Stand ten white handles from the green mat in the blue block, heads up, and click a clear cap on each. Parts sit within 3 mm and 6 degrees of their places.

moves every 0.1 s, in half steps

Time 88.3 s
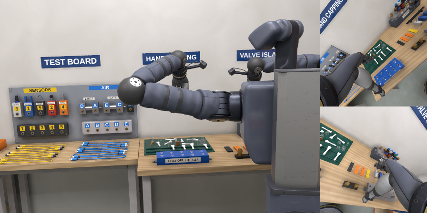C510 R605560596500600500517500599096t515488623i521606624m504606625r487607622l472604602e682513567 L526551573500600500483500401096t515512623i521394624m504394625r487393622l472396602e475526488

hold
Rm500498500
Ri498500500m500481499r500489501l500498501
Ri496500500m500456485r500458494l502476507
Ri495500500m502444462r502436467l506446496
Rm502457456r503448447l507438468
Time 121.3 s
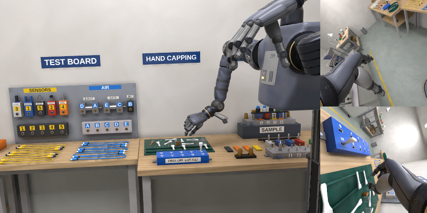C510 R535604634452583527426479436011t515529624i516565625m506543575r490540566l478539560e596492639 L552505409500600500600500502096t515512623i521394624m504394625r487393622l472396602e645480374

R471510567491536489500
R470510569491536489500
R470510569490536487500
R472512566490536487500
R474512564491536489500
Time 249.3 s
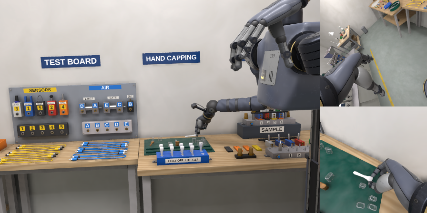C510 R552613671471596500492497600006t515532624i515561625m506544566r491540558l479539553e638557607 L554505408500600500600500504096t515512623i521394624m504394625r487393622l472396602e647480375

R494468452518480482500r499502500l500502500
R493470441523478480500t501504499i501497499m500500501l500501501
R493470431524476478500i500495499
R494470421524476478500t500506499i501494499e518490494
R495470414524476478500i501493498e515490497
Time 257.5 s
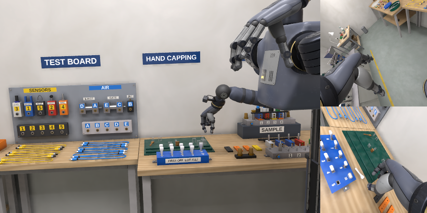C510 R560595612507599490442512580017t515525624i515569625m507544574r490540566l479539559e651557594 L554505408500600500600500504096t515512623i521394624m504394625r487393622l472396602e648480375

R507520495495454475500e486498522
R507518495497450473500e483498523
R508518497494444474500e482498524
R508516497492440475500e482496524
R508514499491438477500e481496526
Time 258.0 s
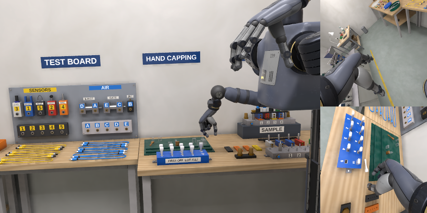C510 R563599611534594495415533542017t515525624i515569625m507544574r490540566l479539559e647556600 L554505408500600500600500504096t515512623i521394624m504394625r487393622l472396602e647480375

R508510499490434478500e481494526
R509508502489430480500e481494526
R507506504487430484500e479492527
R505502504486428488500e479490527
R503498505484428491500e479490524
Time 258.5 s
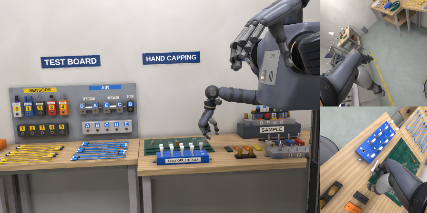C510 R565601612546588512414547480017t515525624i515569625m507544574r490540566l479539559e642554607 L554505408500600500600500504096t515512623i521394624m504394625r487393622l472396602e647480375

R501496508481428494500e478492523
R498494509480428499500e479490524
R493492508480428504500e479490524
R491490508481432507500e479488524
R489488506480434511500e480488523
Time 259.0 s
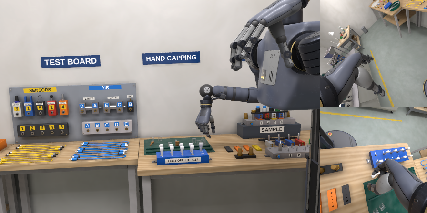C510 R563599614532592522445537425017t515525624i515569625m507544574r490540566l479539559e636551613 L554505408500600500600500504096t515512623i521394624m504394625r487393622l472396602e648480375

R488484505480438514500e482488521
R485484505480442517500e482490518
R482482506479444519500
R480482504480448520500
R482482503482454521500
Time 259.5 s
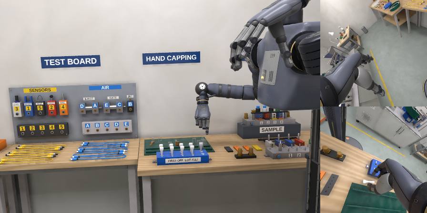C510 R558594615506599515486515402017t515525624i515569625m507544574r490540566l479539559e631548618 L554505408500600500600500504096t515512623i521394624m504394625r487393622l472396602e647480375

R483482501483460523500e488488514
R485482503485464521500e490486515
R486482501486468520500e490488512
R486484501488472516500e489494509
R487486500490478515500e491494508
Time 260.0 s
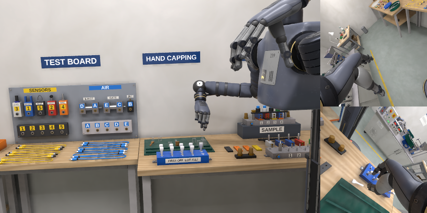C510 R553590615486599500515502401017t515525624i515569625m507544574r490540566l479539559e628546622 L554505408500600500600500504096t515512623i521394624m504394625r487393622l472396602e647480375

R490490499492484512500e495496506
R494492500495488509500e497496503
R497494500498492506500
hold
hold
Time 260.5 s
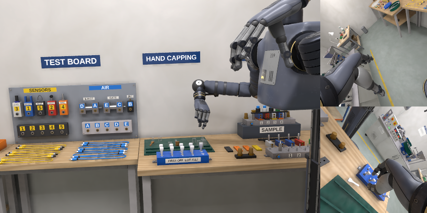C510 R551588615480598496522500403017t515525624i515569625m507544574r490540566l479539559e627545622 L554505408500600500600500504096t515512623i521394624m504394625r487393622l472396602e647480375

R500536500t500502500i500499500
R500572500t500506500i500495500
R500588500
R499586502i500495500
R500586500t500503499i500496499
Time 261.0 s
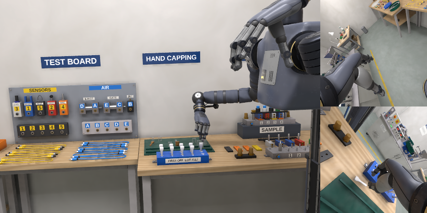C510 R551607615480598495522500402008t515530624i515564625m507544574r490540566l479539559e626549620 L554505408500600500600500504096t515512623i521394624m504394625r487393622l472396602e647480375

R501578498t500499500i500499500
R501548498t500503499i500496499
R500518500t500507498i501493498m500500497r500500497l500500498
Rt500499500i500501500m499500500r500500501l500500501
Rr500500501l500500501
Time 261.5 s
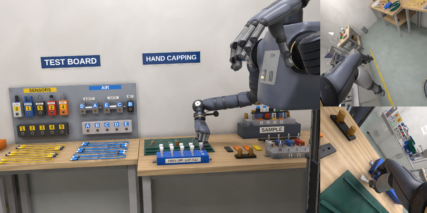C510 R551616615480598496522500402003t515534623i516560624m506544573r490540565l479539559e624553618 L554505408500600500600500504096t515512623i521394624m504394625r487393622l472396602e648480375

R500500500m500500502l500500501
R498516499i499502501
R498532499
R498534499499500502500
R500526500
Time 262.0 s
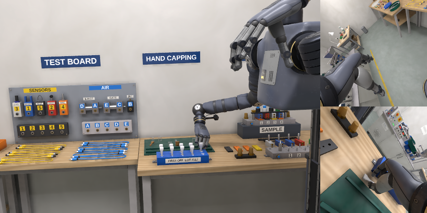C510 R551622614479598495522500402009t515530624i515564626m507544574r490540566l478539560e623554616 L554505408500600500600500504096t515512623i521394624m504394625r487393622l472396602e647480375

R500516500
R501506498
R502502494
R503500487
R504500483
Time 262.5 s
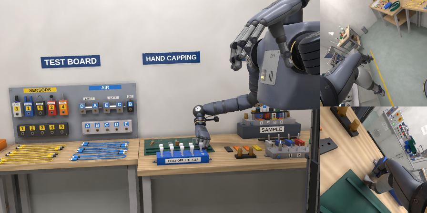C510 R551623613479598495522500402007t515530624i516560625m507544574r490540566l478539560e623555616 L554505408500600500600500504096t515512623i521394624m504394625r487393622l472396602e647480375

R503500481
hold
R498498493i499508501m499500501
R497488495i499509501
R497476497501498498500i499511501
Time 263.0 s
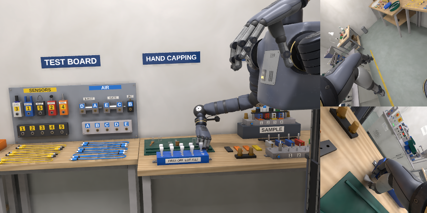C510 R552622612480598495523500403006t515530624i517558624m506544575r490540566l478539560e624555615 L554505408500600500600500504096t515512623i521394624m504394625r487393622l472396602e647480375

R497476497503484500500i498511502
R497486497504470501500i497511502m500500499
R498494496506464502500
R500496497506462502500
R500498497507462501500i498506501
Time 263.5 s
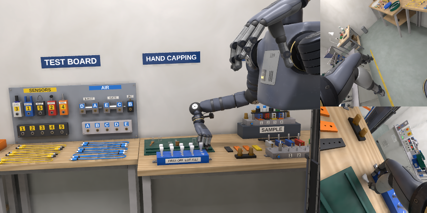C510 R552619612480598494549504413011t515530624i515567626m506544574r490540566l478539560e620552619 L554505408500600500600500504096t515512623i521394624m504394625r487393622l472396602e648480375

R500498500507462501500
R502498501504462501500i499502500
R503498503504462501500i501496499
R503498500507462501500i501494499
R501498498507462501500
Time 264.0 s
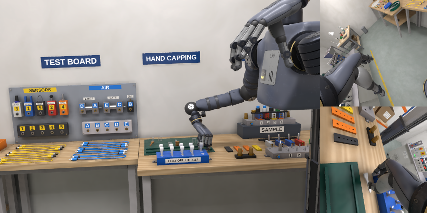C510 R552619613481598492576509435010t515530624i515565626m506544574r490540566l479539559e615548623 L554505408500600500600500504096t515512623i521394624m504394625r487393622l472396602e648480375

R503498497507462501500
R503498497506462502500
R503496497506462502500e479472521
R502498501507462501500
R502498501507462501500
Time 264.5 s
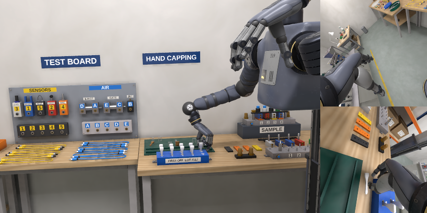C510 R553619612483598491593513466009t515530624i515564626m506544574r490540566l478539560e610543628 L554505407500600500600500504096t515512623i521394624m504394625r487393622l472396602e647480375

R502498501507462501500
R502498501506462502500e483476514
R502498501506462502500e477464520
R503498500506462500500
R503498500506462500500
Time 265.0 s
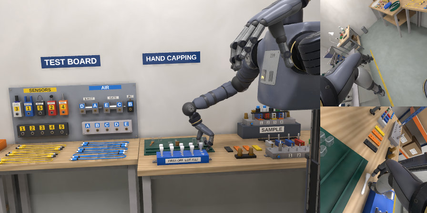C510 R554618612485598491599515501009t515530624i515564626m506544574r490540566l478539560e605537631 L554505407500600500600500504096t515512623i521394624m504394625r487393622l472396602e647480375

R502498501506462502500
R502498501506462502500e487480510
R503498500506464502500e477466515
R501498498504464501500e463450518
R500498500504470501500e457444519
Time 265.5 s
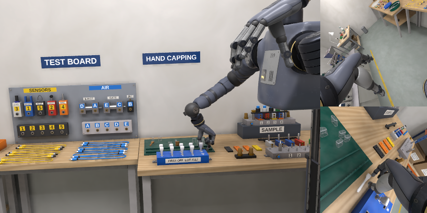C510 R554618612486599491592516535009t515530624i515564626m506544574r490540566l478539560e600530634 L554505408500600500600500504096t515512623i521394624m504394625r487393622l472396602e647480375

R500498500504476501500e459448515
R503498500503478500500e460452510
R503498503503480500500e465458507
R504500501503480500500e468464504
R503500500503480500500e467470501
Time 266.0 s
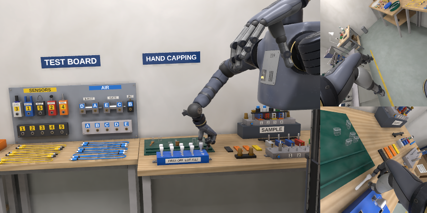C510 R555617613487599492584515553009t515530624i515564626m506544574r490540566l478539560e590518637 L554505408500600500600500504096t515512623i521394624m504394625r487393622l472396602e647480375

R502500501503480500500e469472500
R503500500503480500500e472472499
R503498500503478500500e469472497
R503498500504476501500e466474494
R503498500504474501500e468476494
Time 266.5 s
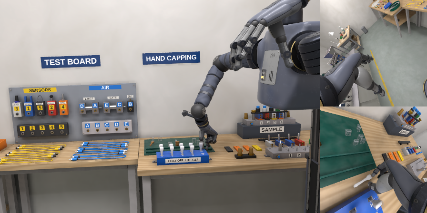C510 R555617613488599492571514569009t515530624i515564626m506544574r490540566l478539560e582510636 L554505408500600500600500504096t515512623i521394624m504394625r487393622l472396602e647480375

R503498503506468500500e462474492
R504498501506464500500e465476491
R504498501507462501500e471484491
R504502498507468501500
R503502497504484501500
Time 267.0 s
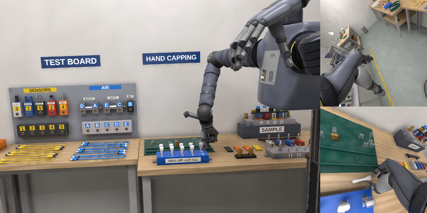C510 R555617613489599494547510588009t515530624i515564626m506544574r490540566l478539560e574506634 L554505408500600500600500504096t515512623i521394624m504394625r487393622l472396602e647480375

R503500500502496501500
hold
hold
hold
R501486496502502501500t500497501i500503500
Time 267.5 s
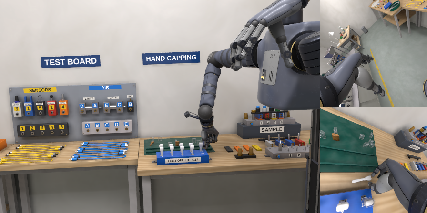C510 R556617613489599494547510588009t515530624i515564626m506544574r490540566l478539560e574506634 L554505408500600500600500504096t515512623i521394624m504394625r487393622l472396602e647480375

R501484496
Rt500497500
hold
hold
hold
R499478502498514499500
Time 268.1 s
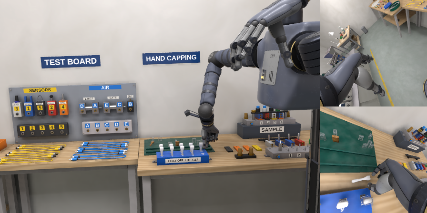C510 R556615612488599495547510587013t515526624i516566626m506544574r490540566l478539560e576505635 L554505408500600500600500504096t515512623i521394624m504394625r487393622l472396602e647480375

R500458503497530497500
R502448501496538499500e541482514
R502450501496538499500e542486512
R499450502496538499500e548496512
R499450502495538496500e550502509
